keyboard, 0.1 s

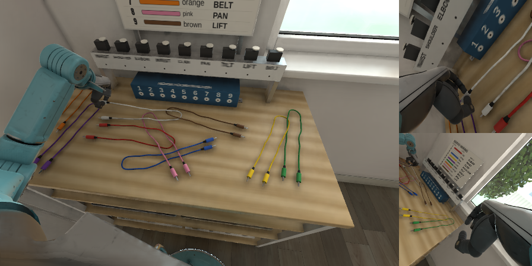R 403 196 111, -11 95 29, -24 -31 92, 10, tips 18 29 107, 18 64 108, 6 43 74. L -339 410 446, -28 96 -7, -4 -9 -100, 1, tips 18 -34 106, 19 -57 107, 6 -44 64. Base. Camera 451, 0 79 61, 100 0 0

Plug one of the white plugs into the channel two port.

L> d4 f4 w1 i1 x1 middle 0 -1 0
